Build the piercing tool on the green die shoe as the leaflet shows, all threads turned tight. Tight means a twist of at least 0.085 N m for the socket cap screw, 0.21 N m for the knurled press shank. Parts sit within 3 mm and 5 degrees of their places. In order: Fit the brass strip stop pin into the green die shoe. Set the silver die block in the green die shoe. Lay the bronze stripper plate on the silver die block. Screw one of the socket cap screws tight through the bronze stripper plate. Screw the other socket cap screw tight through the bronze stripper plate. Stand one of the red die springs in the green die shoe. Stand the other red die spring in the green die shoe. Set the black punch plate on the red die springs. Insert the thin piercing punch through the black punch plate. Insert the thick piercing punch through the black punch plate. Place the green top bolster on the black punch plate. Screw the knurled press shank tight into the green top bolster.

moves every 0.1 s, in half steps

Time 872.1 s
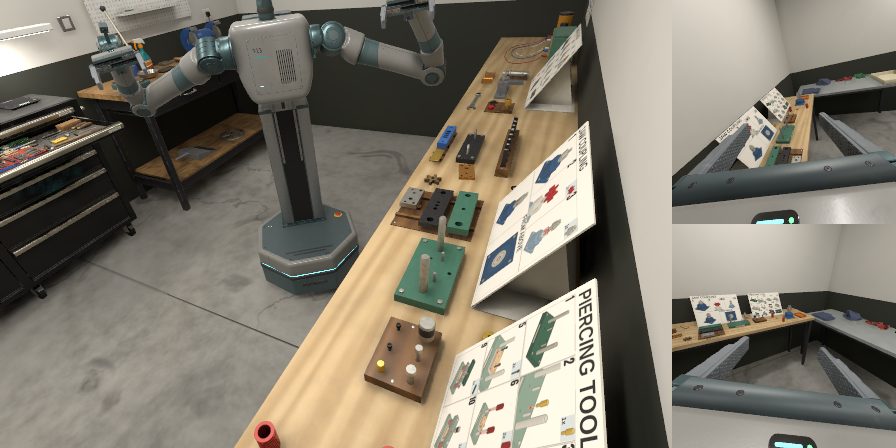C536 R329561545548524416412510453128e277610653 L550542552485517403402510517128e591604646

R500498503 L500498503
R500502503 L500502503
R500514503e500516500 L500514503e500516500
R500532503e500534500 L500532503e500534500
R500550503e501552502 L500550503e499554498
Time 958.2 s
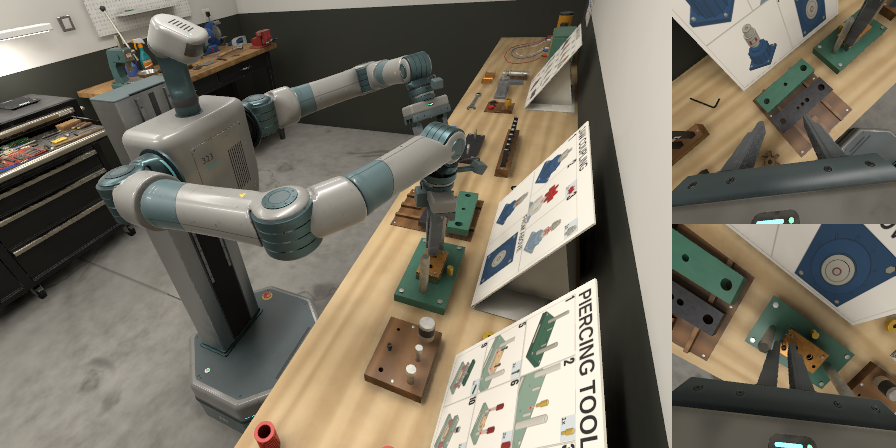C536 R545644414499600500510500400015e473584370 L565626487522589460413500451071e519590590

R499498498502346499500
R499496498502344499500
R497496500502344499500
R497498500502344499500
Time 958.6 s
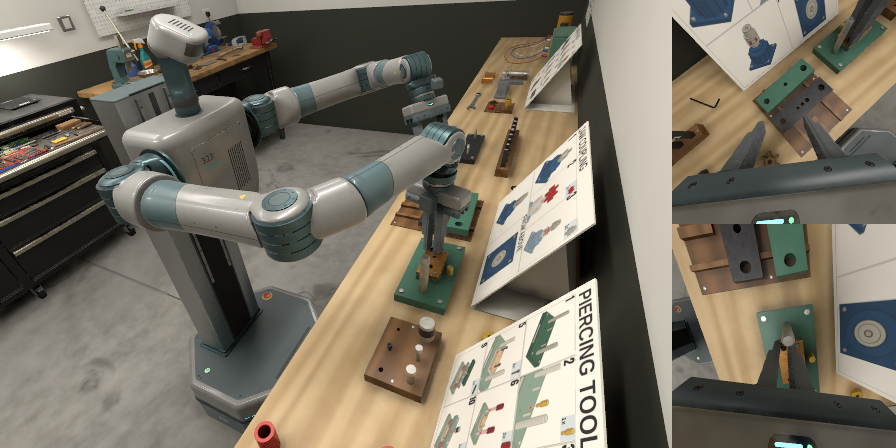C536 R545644414499600500579500438015e473585370 L565626487522589460413500451071e519590590

R496498498500346500500
R496498498500346500500
R497498500501346502500
R497498500501344502500
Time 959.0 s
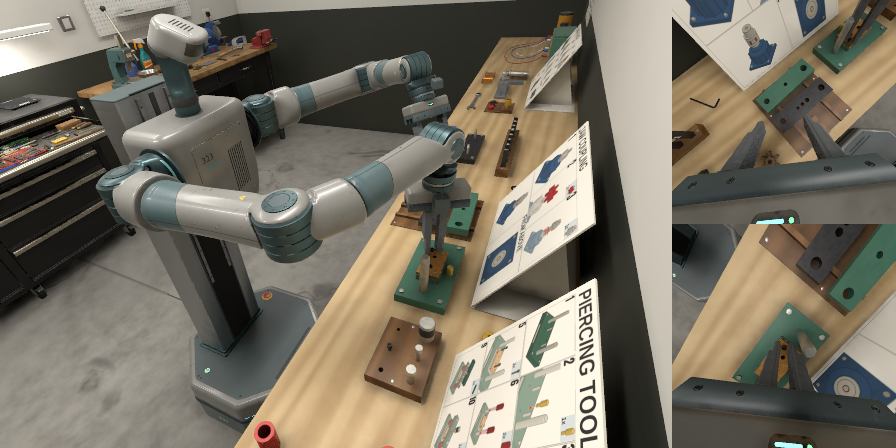C536 R545644414500600500599500514015e473585370 L565626487522589460413500451071e519590590

R497498500501344502500
R497498500502344499500
R497498500502346499500
R497498500502352499500
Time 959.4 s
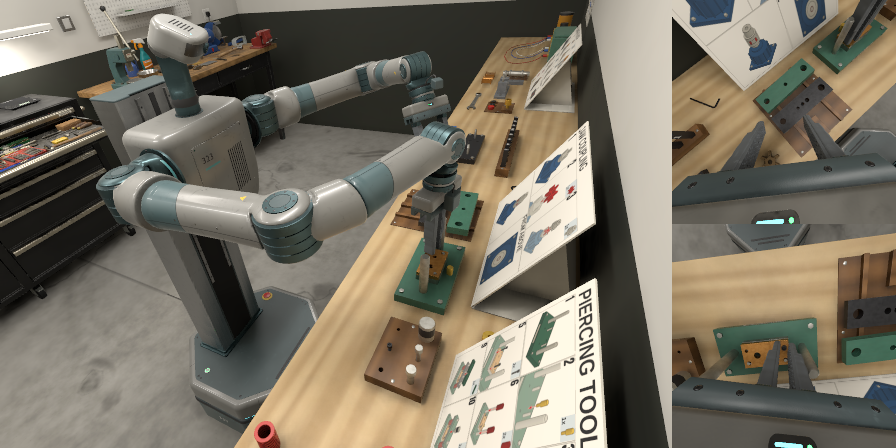C536 R545644414500600500559500581015e473586370 L565626487522589460413500451071e519590590

R496498498500390500500
R497498500500434500500
hold
R497498500500490500485
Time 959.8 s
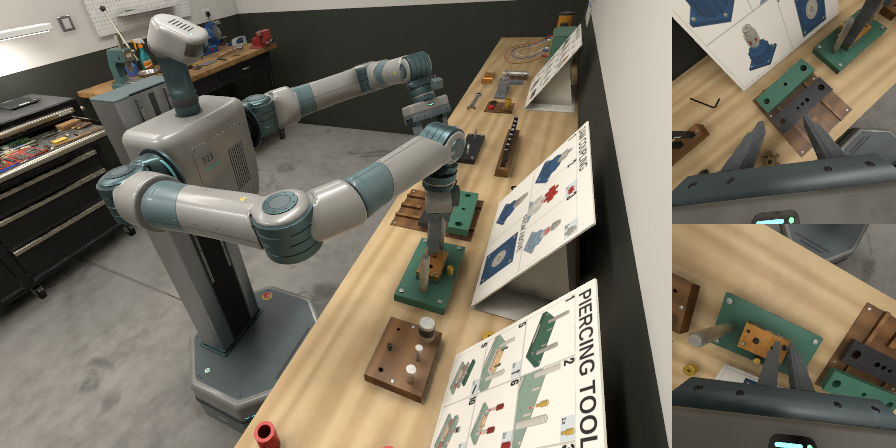C536 R545644414500600500515500599015e473586370 L565626487522589460413500451071e519590590

hold
hold
hold
R496498498500506500500
R496498498500544500500
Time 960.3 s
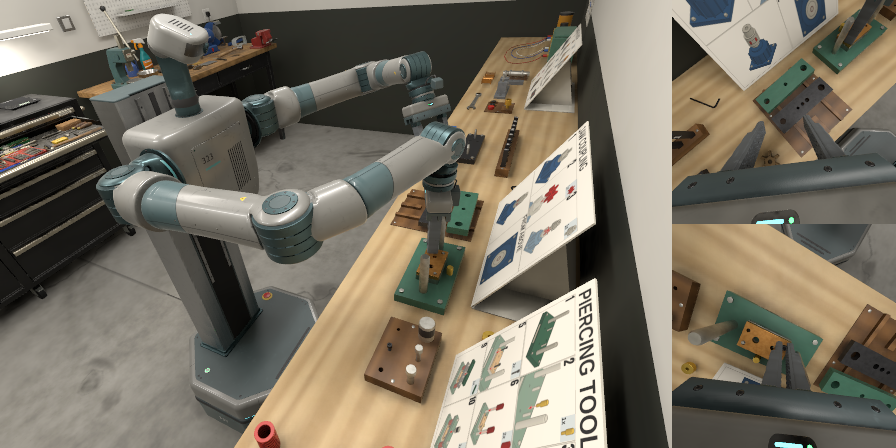C536 R545644414500600500515500599007e473586370 L565626487522589460413500451071e519590590

R496498498500586500500
R496498498498624501500
R496498498498642501500
R496498498498648501500
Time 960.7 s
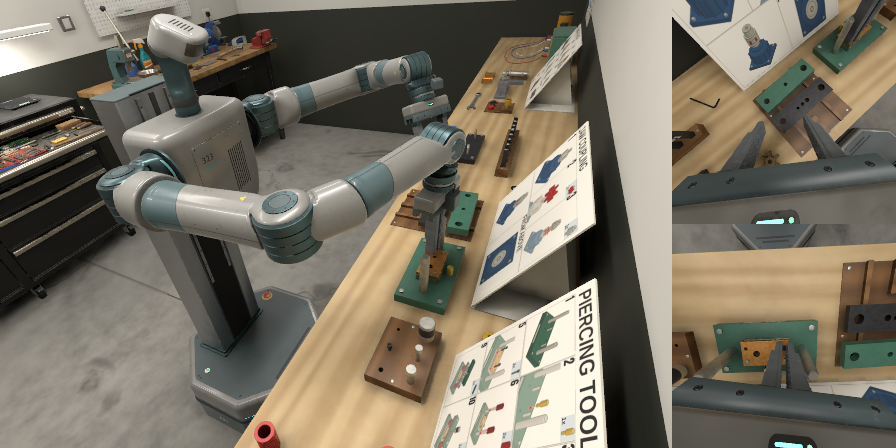C536 R545644414499600500569500573007e473586370 L565626487522589460413500451071e519590590

R496498498497650500500
R496498498497652500500
R496498498497652500500
R497498500500652500500
